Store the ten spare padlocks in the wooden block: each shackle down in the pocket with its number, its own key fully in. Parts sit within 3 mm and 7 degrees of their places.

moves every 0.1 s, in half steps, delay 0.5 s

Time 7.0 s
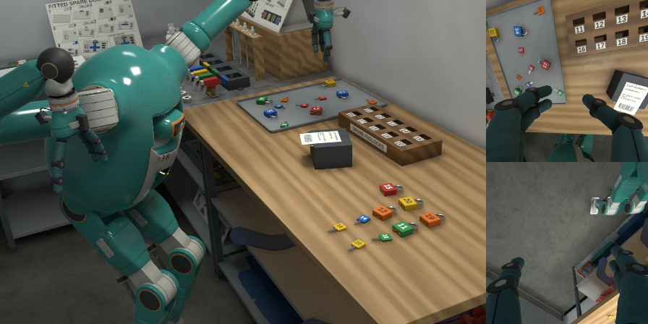C526 R402640538500600500539500592126t500425646i512574647m488574647e337617549 L553637711496598520523520405046t500532645i512470647m488470647e501590748

L539560601519454484500
L539560601520454482500
L539562601519456480500
L539562601518458478500
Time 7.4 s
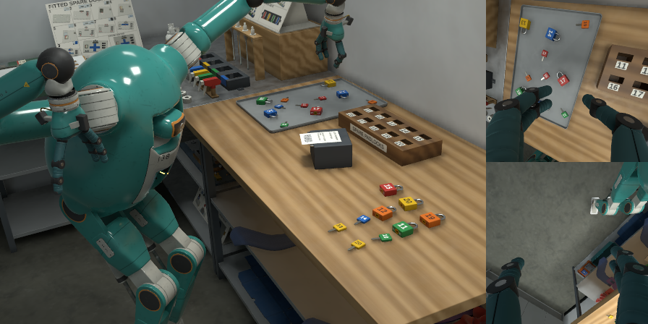C526 R402640538500600500539500592126t500425646i512574647m488574647e337617549 L562652737495594534562530428046t500532645i512470647m488470647e501597754

L537562597520458477500e524546489
L536562591520460477500
L530560577516470482500
L524554555510478484500
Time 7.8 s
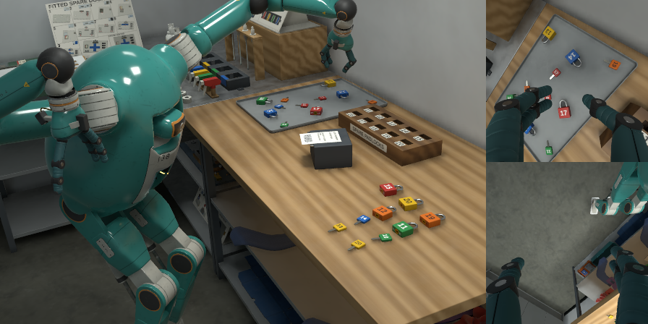C526 R402640538500600500539500592126t500425646i512574647m488574647e337617549 L570664757492590544584529455046t500532645i512469647m488469647e504602754

L514540529506488490500
L506526508505496496500
L503512501501500497500
hold
